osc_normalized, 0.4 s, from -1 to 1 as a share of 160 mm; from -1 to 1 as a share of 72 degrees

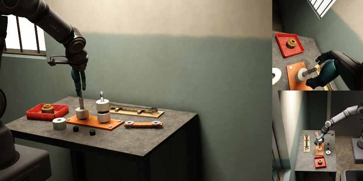R 505 46 914, 0 -1 -100, 87 49 0, 56, tips 13 5 104, 20 73 105, 5 73 105. Base. Camera -609 -860 1319, 82 50 -28, 51 -86 -6

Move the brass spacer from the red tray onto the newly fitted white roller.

[-0.010, 0.286, -0.004, -0.001, -0.002, 0.042, -0.39, 0.000, 0.000, 0.000, 0.000, 0.000, 0.000, 0.000, 0.000, 0.000, 0.000, 0.000, 0.000]
